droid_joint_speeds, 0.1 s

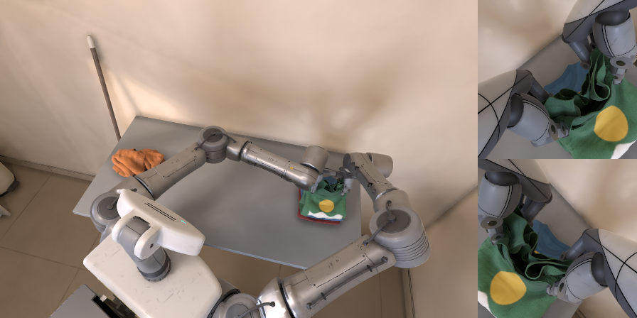R joints 108 56 -119 85 129 -43 -9, 714 -264 138, -26 -12 -96, 72 63 -27, 2, tips 17 39 135, 25 57 137, 7 58 137, -11 52 132. L joints 90 12 -72 79 66 -89 101, 661 -168 138, -24 -16 -96, -93 -25 28, 3, tips 16 -38 135, 26 -57 137, 6 -57 136, -11 -51 131. Torso joints 706. Base. Camera -16 -277 1104, 51 35 -79, 58 -82 1

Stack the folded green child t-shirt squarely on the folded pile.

[-0.13, -0.23, 0.09, -0.36, 0.02, -0.24, -0.05, 1.00, 0.000, 0.000, 0.000, 0.000, 0.000, 0.000, 0.000, 0.000, 0.000, 0.000, 0.000, 0.000, -0.02, -0.07, 0.02, -0.31, 0.10, 0.07, -0.25, 1.00, 0.000, 0.000, 0.000, 0.000, 0.000, 0.000, 0.000, 0.000, 0.000, 0.000, 0.000, 0.000, 0.000, 0.000, 0.000, 0.00]
